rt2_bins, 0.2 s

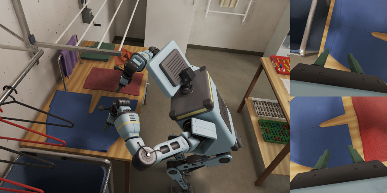R 583 -120 954, 43 0 -90, -1 -100 0, 60. L 589 205 949, 43 0 -90, 0 -100 0, 60. Base. Camera 334 1035 1994, 4 -73 -69, -99 -11 6

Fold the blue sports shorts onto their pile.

0 155 123 116 128 122 127 116 150 123 116 128 122 126 117 128 128 128
